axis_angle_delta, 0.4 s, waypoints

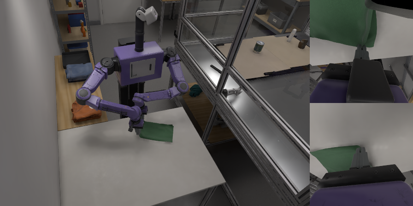R 451 -150 52, 9 13 -99, -54 -83 -15, 2. L 339 -75 52, 8 13 -99, -54 -83 -15, 2. Base. Camera 1357 -528 1329, -63 34 -70, 41 91 7

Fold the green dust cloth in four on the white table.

right position: -0.1 0.0 -0.2; rotation: 0.76 -0.40 -0.51 0.1; gripper: 0.5
left position: 0.0 -0.2 -0.5; rotation: -0.83 0.55 0.00 0.7; gripper: 0.0
base: 0.0 0.0 0.0
